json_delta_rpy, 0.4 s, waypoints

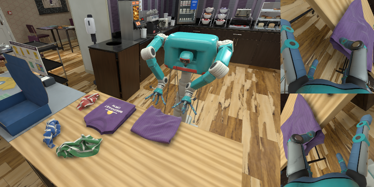R 439 -137 817, 78 2 -62, -63 0 -78, 81, tips 0 -48 123, 93 0 112, 0 47 123, -92 0 112. L 435 113 810, 77 1 -63, 63 1 77, 81, tips 0 47 123, 96 0 108, 0 -47 123, -89 0 115. Base. Camera 1387 291 1590, -72 -43 -55, -50 86 -2

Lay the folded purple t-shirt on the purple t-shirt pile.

{"right": {"position": {"x": 7.2, "y": 18.5, "z": -14.2}, "rotation": {"roll": -0.1, "pitch": -6.1, "yaw": -0.4}, "grip": 0.65, "thumb": {"thumb_x": 0.0, "thumb_y": -0.1, "thumb_z": 0.0}, "index": {"index_x": 3.5, "index_y": 0.0, "index_z": -3.4}, "middle": {"middle_x": 0.0, "middle_y": 0.3, "middle_z": 0.0}, "ring": {"ring_x": -4.3, "ring_y": 0.0, "ring_z": -4.1}}, "left": {"position": {"x": 6.9, "y": -18.1, "z": -15.2}, "rotation": {"roll": 0.0, "pitch": -5.5, "yaw": 0.0}, "grip": 0.65, "thumb": {"thumb_x": 0.0, "thumb_y": 0.2, "thumb_z": 0.0}, "index": {"index_x": 0.3, "index_y": 0.0, "index_z": -0.1}, "middle": {"middle_x": 0.0, "middle_y": -0.3, "middle_z": 0.0}, "ring": {"ring_x": -3.9, "ring_y": 0.0, "ring_z": -3.7}}, "base": {"forward": 0.2, "left": 0.0, "turn_left": 0.0}}
